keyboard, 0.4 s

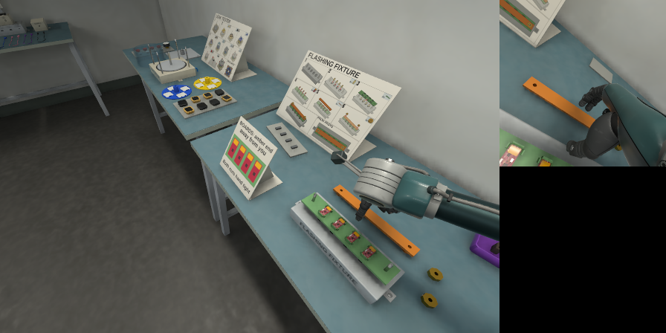R 314 498 332, 2 100 1, 83 -2 55, 63, tips 15 8 125, 24 86 126, 6 85 125, -10 40 66, -22 39 59. Base. Camera 596, 0 71 70, 100 0 0

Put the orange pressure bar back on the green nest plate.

> d39 f40 w25 x1
